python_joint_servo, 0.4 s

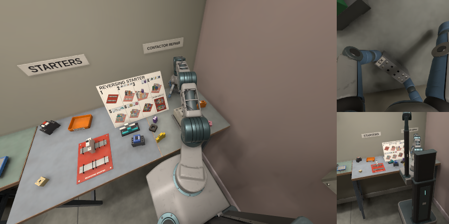R joints 31 -12 63 42 0 75 -52, 711 -253 31, 0 0 -100, 83 56 0, 73, tips 0 -45 156, 117 0 144, 0 47 157, -116 0 145. Torso joints 590. Base. Camera 10 132 697, 58 -25 -78, -40 -92 0
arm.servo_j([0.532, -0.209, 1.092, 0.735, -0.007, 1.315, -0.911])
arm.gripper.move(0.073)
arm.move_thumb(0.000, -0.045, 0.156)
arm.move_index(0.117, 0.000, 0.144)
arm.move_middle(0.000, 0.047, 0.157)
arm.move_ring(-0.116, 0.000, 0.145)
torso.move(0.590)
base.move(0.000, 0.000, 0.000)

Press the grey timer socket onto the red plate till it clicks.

arm.servo_j([0.673, -0.392, 0.852, 1.022, -0.004, 1.268, -0.872])
arm.gripper.move(0.058)
arm.move_thumb(0.000, -0.016, 0.146)
arm.move_index(0.106, 0.000, 0.152)
arm.move_middle(0.000, 0.002, 0.137)
arm.move_ring(-0.105, 0.000, 0.152)
